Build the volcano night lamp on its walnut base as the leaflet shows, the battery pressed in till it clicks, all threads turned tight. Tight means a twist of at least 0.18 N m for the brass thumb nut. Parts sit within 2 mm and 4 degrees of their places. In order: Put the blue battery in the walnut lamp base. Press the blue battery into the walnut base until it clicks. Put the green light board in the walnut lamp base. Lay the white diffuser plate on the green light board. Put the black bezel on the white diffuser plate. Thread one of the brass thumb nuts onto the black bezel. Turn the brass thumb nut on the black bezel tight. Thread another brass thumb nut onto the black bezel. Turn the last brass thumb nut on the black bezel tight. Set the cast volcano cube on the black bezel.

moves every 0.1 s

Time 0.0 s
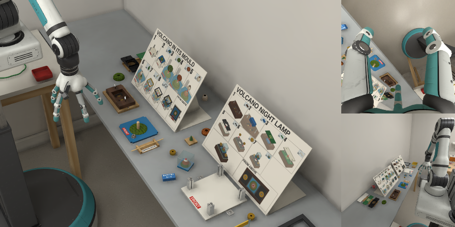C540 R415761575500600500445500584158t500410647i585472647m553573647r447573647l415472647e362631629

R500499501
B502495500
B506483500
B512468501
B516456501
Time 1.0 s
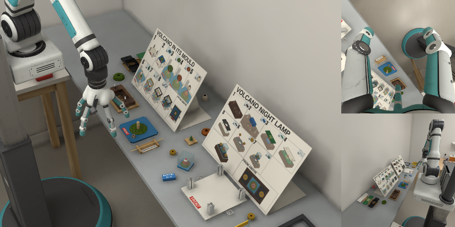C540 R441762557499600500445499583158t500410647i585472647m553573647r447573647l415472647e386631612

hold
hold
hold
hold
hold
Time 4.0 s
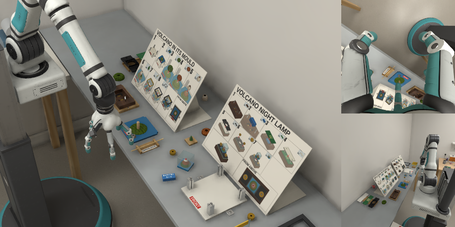C540 R446789558500600500480500598142t500421647i575476647m546564647r454564647l425476647e390658610

R522509499500537500500t500507500i490503500m494492500r506492500l510503500
R522510499500538500500t500505500i490503500m494492500r506492500l510503500
R522510499500539500500t500505500i490503500m494491500r506491500l510503500
R522509499499539500500t500506500i490503500m494491500r506491500l510503500
R522509499499539499500t500507500i490503500m494491500r506491500l510503500
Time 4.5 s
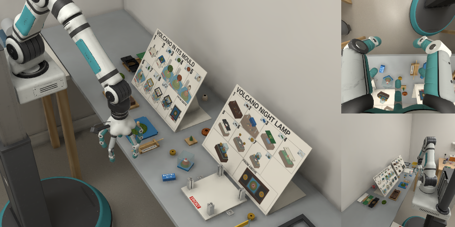C540 R458794557499600500548500588114t500431647i560480647m537551647r463551647l440480647e399663606

R522509499500539499500t500508500i489503500m493491500r507491500l511504500
R522509499500539500500t500509500i489504500m493491500r507491500l511504500
R522509499500538500500t500509500i489504500m493491500r507491500l511504500
R522510500500538500500t500509500i489504500m493491500r507491500l511503500
R522510499500539499500t500508500i495502500m496495500r504495500l505502500
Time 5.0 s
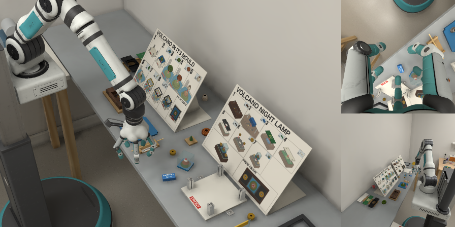C540 R470800556499600501594500534083t500445647i544486647m527538647r473538647l456486647e407670602

R522509499499539499500t500509500i495502500m497495500r503495500l505502500
R522509499499539500500t500510500i496501500m497496500r503496500l504501500
R521509499500539500500t500504499i498500499m499499499r501499499l502500499
R521509499500539499500t500508498i487504496m492489496r508489496l513504496
R522509499500539499500t500502500i499500500m499499500r501499500l501501500
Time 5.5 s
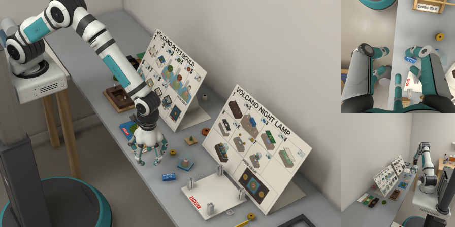C540 R481805555500600500596500471067t500455646i538488646m523532646r477532646l462488646e416678600

R522509499500539500500t500502500i500500501l500500501
R521509499500539500500t500509498i491503497m495492497r505492497l509503497
R522509499499539499500t500502500i502499500m502502500r498502500l498499500
R521509499499538499500i504499501
R519508499500535500500m504506502r496506502
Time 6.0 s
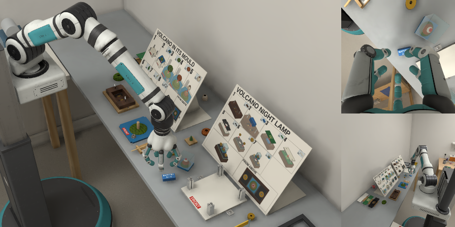C540 R494810554499600500547500412063t500460646i537488646m523531646r477531646l463488646e423688598

R516507499500530500500
R513505500500523499500
R509503500500517499500
R504501500500510499500
hold
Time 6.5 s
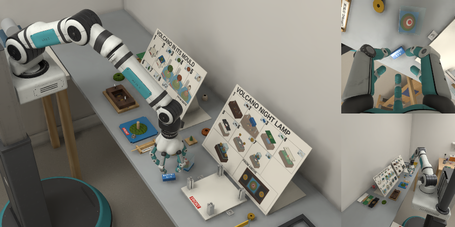C540 R500813554500600500516500401065t500459646i539488647m524533647r476533647l462487646e427694597

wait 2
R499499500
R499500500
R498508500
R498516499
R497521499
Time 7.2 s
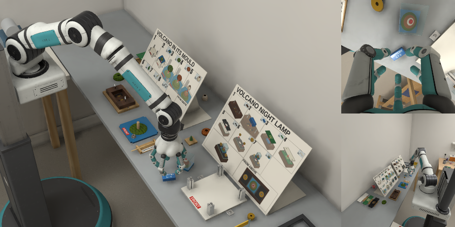C540 R500817553500600500516500401065t500459646i539488647m524533647r476533647l462487646e428696597

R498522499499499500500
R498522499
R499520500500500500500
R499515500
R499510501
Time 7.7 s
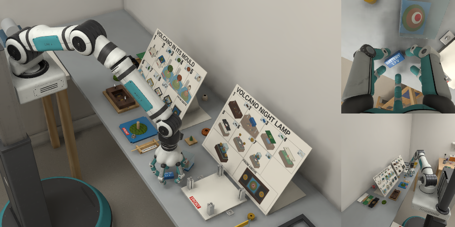C540 R499828553499600500517500401065t500459646i539488647m524533647r476533647l461487646e430703595

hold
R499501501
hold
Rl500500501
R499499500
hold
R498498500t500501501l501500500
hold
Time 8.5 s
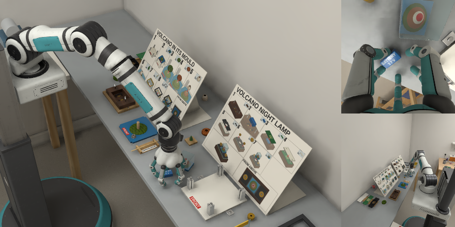C540 R499829553500600500517500401066t500458646i539488647m524533647r476533647l460487647e431704595

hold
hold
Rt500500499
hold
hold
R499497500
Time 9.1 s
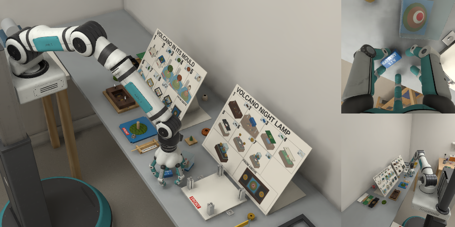C540 R499829553500600500517500401065t500459646i539488647m524533647r476533647l461487647e431703595

R499495500
R498494500
R498493501
R499491501
R499491501
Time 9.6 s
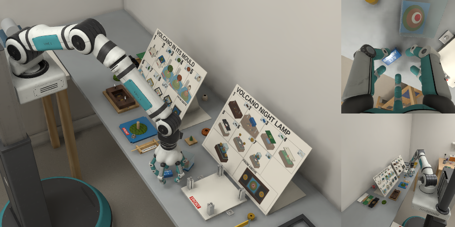C540 R499826553500600500517500401065t500459646i539488647m524533647r476533647l461487647e430701595

R499491500
R499491500500497500500
R499490500500484500500
R499490501500470500500
R499490500500462500500
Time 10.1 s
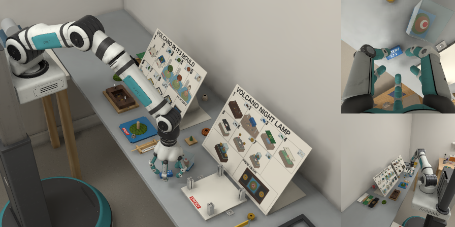C540 R499821553500600500545500411065t500459646i539488647m524533647r476533647l461487647e429699596

R499491500500461500500
R499491500500461500500
R499491501500461500500
R499491501500461500500
R499491501500461500500
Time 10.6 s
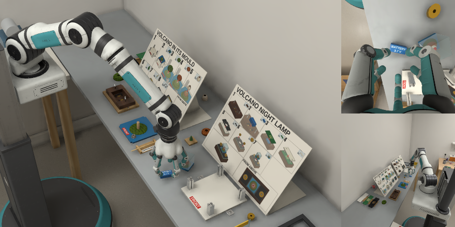C540 R499817553500600500593500463065t500459646i539488647m524533647r476533647l461487647e428696597

R498491501500461500500
R498491501500461500500
R498491502500461500500
R498491503500461500500
R497491503500461500500
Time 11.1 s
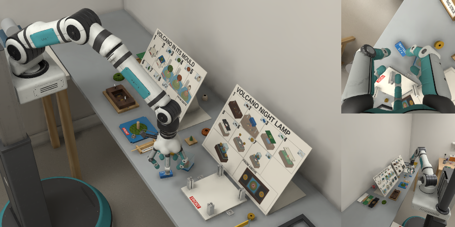C540 R499813553500600500596500526065t500459646i539488647m524533647r476533647l461487647e427693598

R497491503500461500500
R497492504500461500500
R497493505500461500500
R496494506500461500500
R496496506500461500500
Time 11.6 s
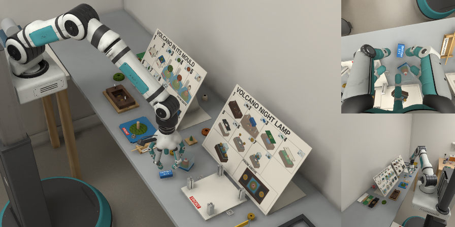C540 R497810556500600500549500587065t500459646i539488647m524533647r476533647l461487647e425690599

R496500506500461500500
R496504504500461500500
R497505503500465500500
R497505502500470500500
R498504502500476500500
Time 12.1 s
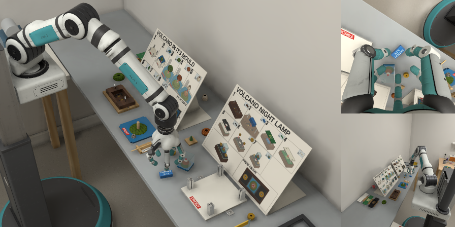C540 R496812558500600500492500600065t500459646i539488647m524533647r476533647l461487647e425689600

R498502502500482500500
R499500501500491500500
hold
hold
R498499501500500499500
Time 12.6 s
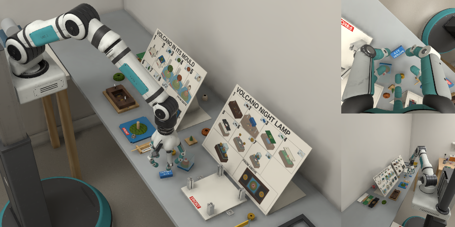C540 R496813558500600500476500597065t500459646i539488647m524533647r476533647l461487647e425690600

hold
R499499500
R500500500
R499508501
R499516501
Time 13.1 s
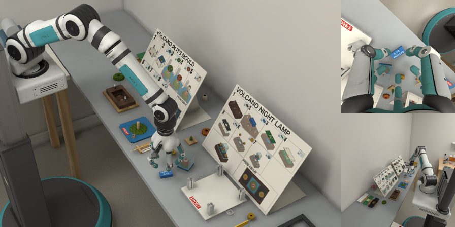C540 R496814558500600500476500597065t500459646i539488647m524533647r476533647l461487647e426690599

R499522501
R500523501
R499523501
R499521501499500500500
R499515501
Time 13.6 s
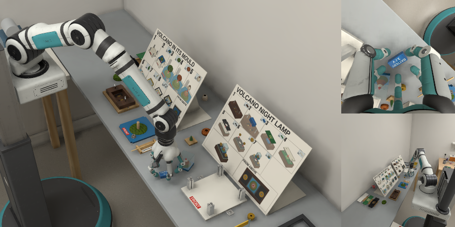C540 R496827558500600500476500597065t500459646i539488647m524533647r476533647l461487647e429698598

R499509501
R499504500
hold
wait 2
R499500501t500503500i497501500m498497500r502497500l504502499
R499501502501499500500t500504500i495502500m497496500r503496500l506502499
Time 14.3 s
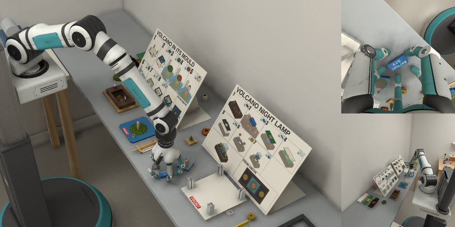C540 R497829558500600500476500597064t500460646i538488647m524532647r476532647l462488647e430699597

Rt500504500m497496500r503496500l505502500
Rt500504500i495501500m497496500r503496500l504501500
Rt500504500i495501500m497496500r503496500l504501500
Rt500504500i495501500m497496500r503496500l505501500
Rt500504500i495502500m497496500r503496500l505501500
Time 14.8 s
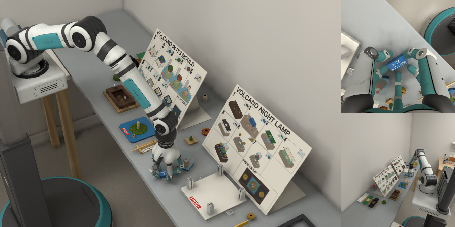C540 R497830559500600500475499597051t500466646i532489647m519527647r481527647l468490647e430700597

Rt500504500i500500499m497496500r503496500l500500499
Rt500504500i500500499m497496500r503496500l499500499
Rt500504500m497496500r503496500
Rt500504500m497496500r503496500
Rt500504500m497496500r503496500
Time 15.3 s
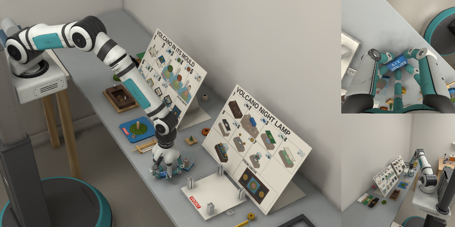C540 R497830559500600500475499597037t500472646i532490647m515521647r485521647l467490646e430700597

Rt500504500m497496500r503496500
Rt500504500m497496500r503496500
Rt500504500m497496500r503496500
Rt500505500m497495500r503495500
Rt500499500m497495500r503495500
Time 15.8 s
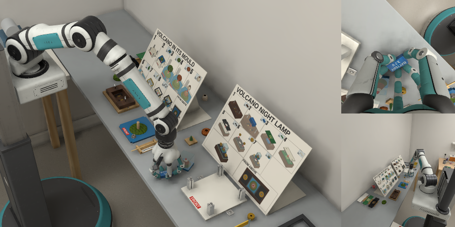C540 R497830559500600500475499597024t500478647i532490647m511515647r489515647l467490646e430700597

Rt500503499i496501499m497496498r503496498l504501499
Rt500507496i490503497m494492494r506492494l509502497
Rt500513494i485505494m492489491r508489491l514504495
Rm493489492r507489492l514504495
R499499500t500512494m495490494r505490494
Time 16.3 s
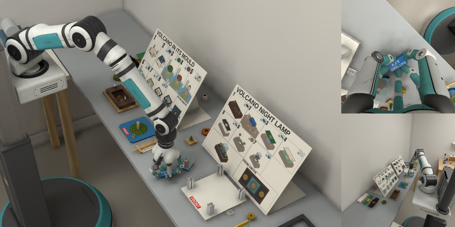C540 R497830559500600500475500597019t500478647i530491646m508513645r492513645l469490646e430700597

Ri486503495m496490494r504490494
Rl514503495
Rm497489494
R499497501
R499488501
R498477502499501500500i486502494r503489494
R495467508499506500500
